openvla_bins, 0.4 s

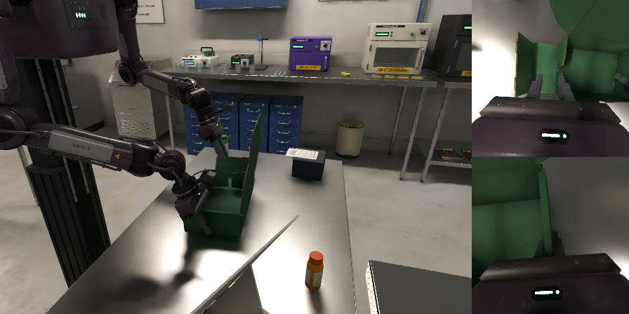R -74 197 820, 43 85 30, -20 41 -89, 9. L -44 -6 1035, 39 90 19, -20 28 -94, 32. Base. Camera 544, -1 -91 -42

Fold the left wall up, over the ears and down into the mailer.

128 128 128 128 128 128 10 148 105 176 86 119 154 80 128 128 128
